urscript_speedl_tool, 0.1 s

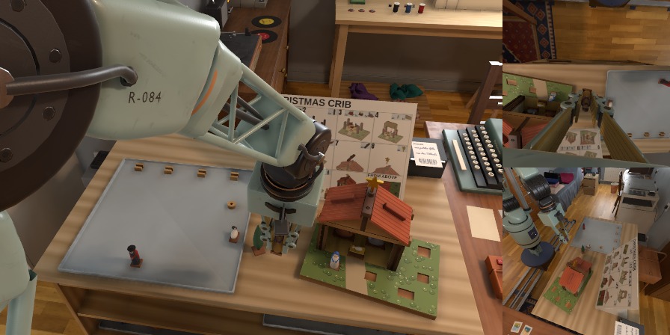R 45 696 538, -2 98 22, -96 -8 27, 19. Base. Camera 888, -1 67 74, 100 2 0

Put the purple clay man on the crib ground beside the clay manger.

speedl(in_tool([-0.052, -0.210, 0.062, 0.00, 0.00, 0.00]), a=5)
rq_move(255)
set_base([0.000, 0.000, 0.00])
